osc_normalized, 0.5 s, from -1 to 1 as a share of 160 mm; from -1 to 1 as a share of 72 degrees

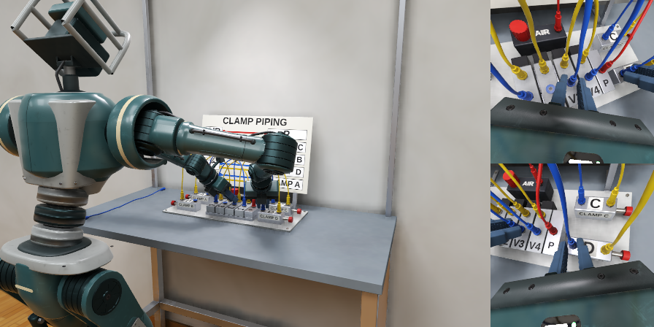R 510 -333 71, 64 23 -73, 35 -94 2, 18. L 528 -203 72, 61 -36 -70, -49 -87 2, 19. Base. Camera -665 -823 462, 89 42 -19, 43 -90 -1

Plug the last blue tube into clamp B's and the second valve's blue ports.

[-0.061, -0.025, 0.020, 0.000, -0.002, 0.001, 0.65, -0.055, 0.031, 0.020, 0.000, 0.000, 0.000, 0.65, 0.000, 0.000, 0.000]
